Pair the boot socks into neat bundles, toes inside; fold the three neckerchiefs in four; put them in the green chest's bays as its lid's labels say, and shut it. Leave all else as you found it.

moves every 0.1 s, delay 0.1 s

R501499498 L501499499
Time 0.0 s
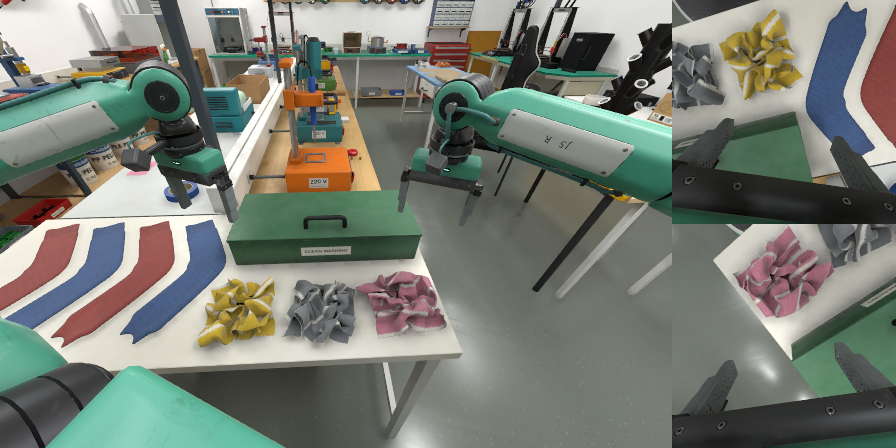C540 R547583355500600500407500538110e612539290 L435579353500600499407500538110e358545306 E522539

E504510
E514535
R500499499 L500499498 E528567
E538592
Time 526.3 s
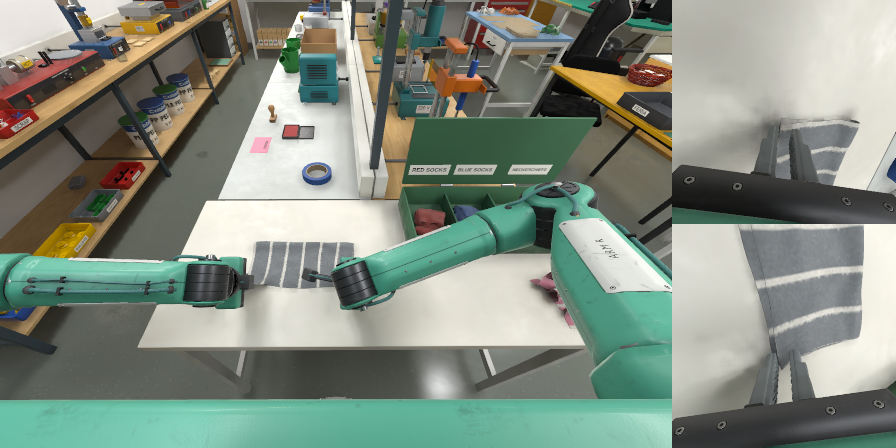C549 R507656332500588547500453588014e594582325 L439657333499588547500453588013e354577288 E500549

R501499491 L500499491
R501499488 L501498488
R501499487e497500501 L501498486e499498499
R501499488 L501498487
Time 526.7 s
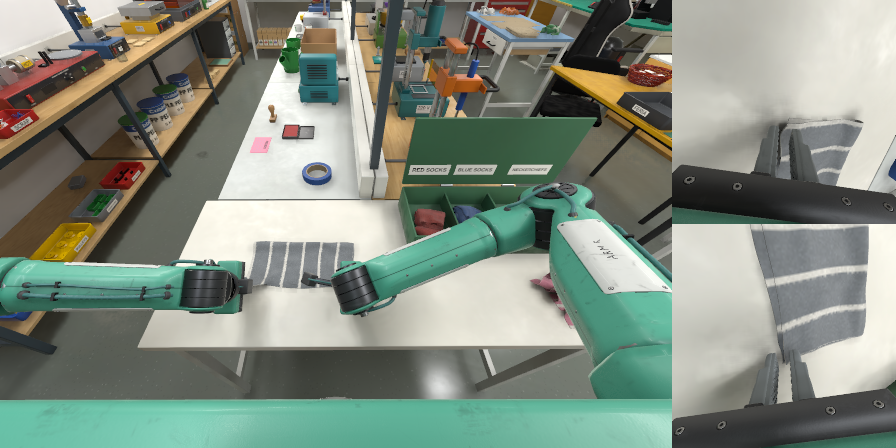C549 R507656328500588547500453588014e593583326 L439657329499588547500453588013e353577286 E500549

R500497490500500500503 L500498490500500500503
R501494491497500500500 L500495492497500500500
R501489493495500500500 L500491493495500500500
R502483495494500500500 L501485494494500500500
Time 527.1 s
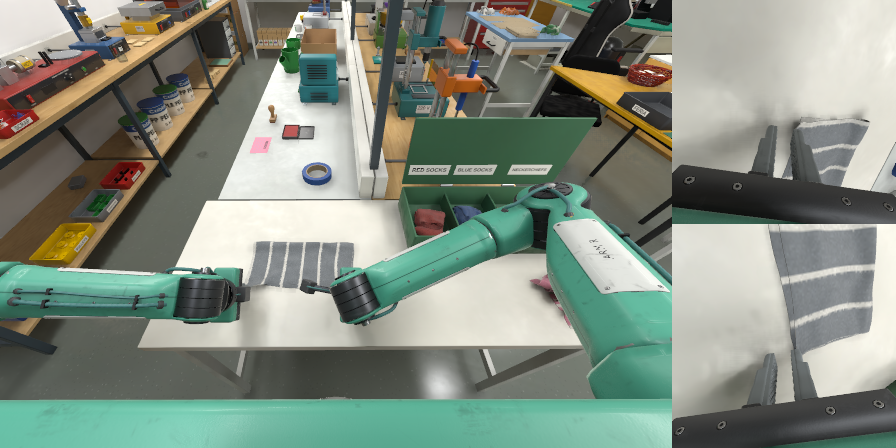C549 R507654324500589545500455589017e593582326 L439655325500589545500455589016e352576285 E500549

R502479495494500500503 L501481494494500500504
R502480496494500500500 L500479495494500500500
R501483496494499500504 L499479497494500500500
R500487499494494499500 L498480498494500500500
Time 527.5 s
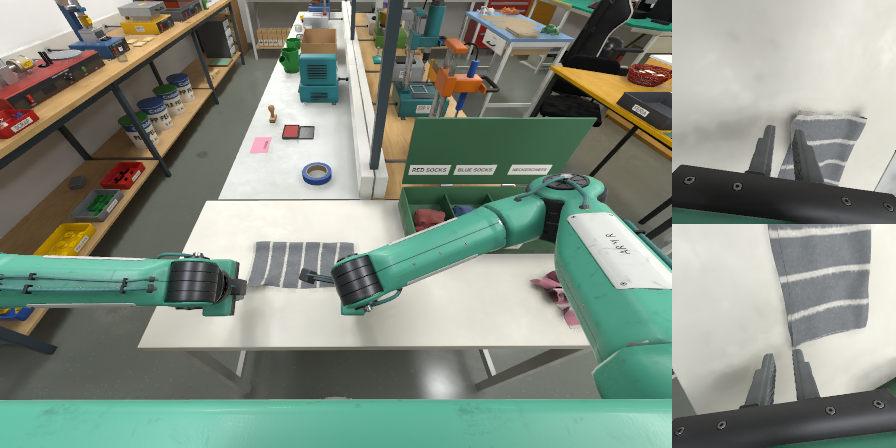C549 R507646323500593536500464593024e595577326 L439647323500593537500463593020e351570285 E500549

R498490501495489498505 L496480499494500500500
R495492503496487498500 L494480500495500501500
R492493506496486497505 L491480501495500501503
R490493509495486497500 L489479502495500500500
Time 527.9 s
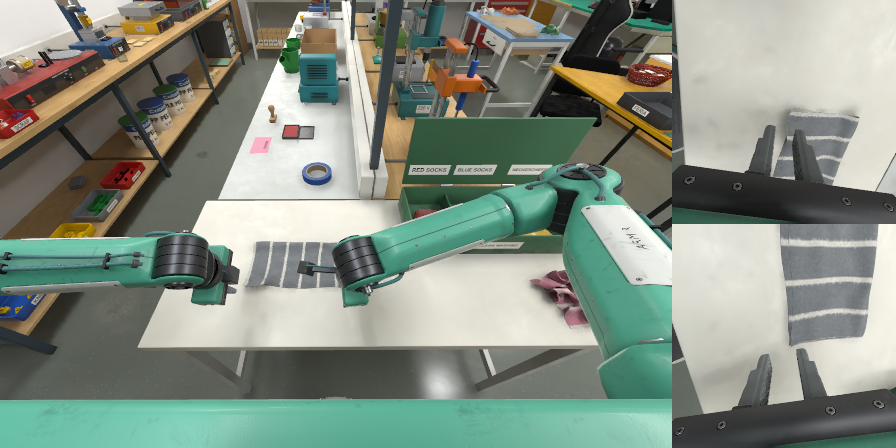C549 R506642324498595530487470594029e596573327 L437640323500595530500470595020e350566283 E500549

R489493511495486498504 L487478504495500500500
R488493511495486498500 L485478505495500500500
R487494512495486498505 L485479505495500500500e494487489
R486494514496486498500 L484479505495500500500e494487489
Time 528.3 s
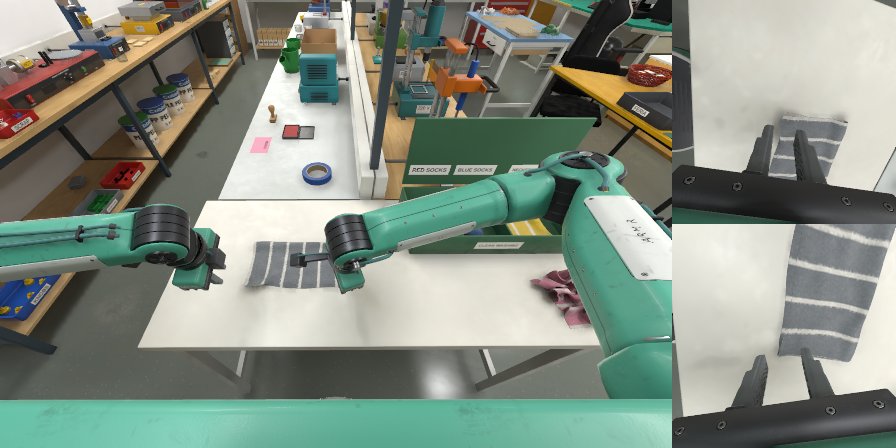C549 R500640329496598521463479591043e592567329 L430630325500598521500479598023e346560276 E500549

R486495514496486498504 L483480505495500501503
R487495513495486498500 L483481505495500501500
R487496513495486498504 L485481505495500500500
R488496512496486498500 L486483504495500500500
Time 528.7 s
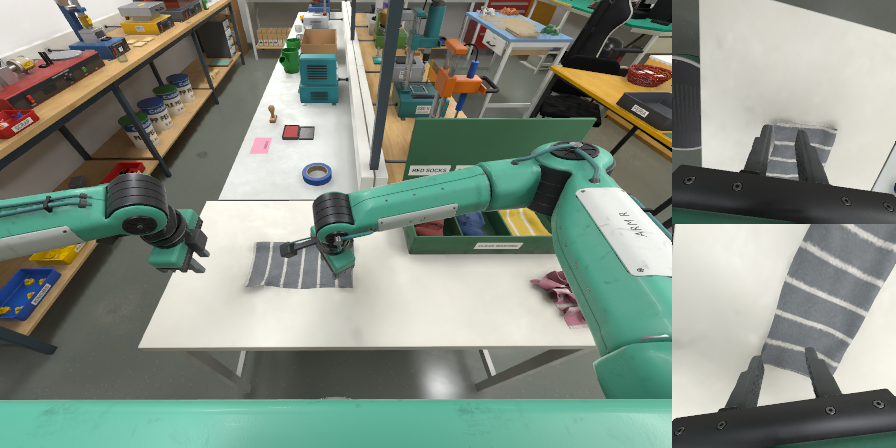C549 R494638335496599513444487582051e587565330 L422622328500599514500486599026e344557272 E500549

R489496510496486497505 L487485504495500500500
R491497509496486497500 L489487503495500501500
R493498507495486498504 L491489502495500501500
R496498505495486498500 L494492501495500500500
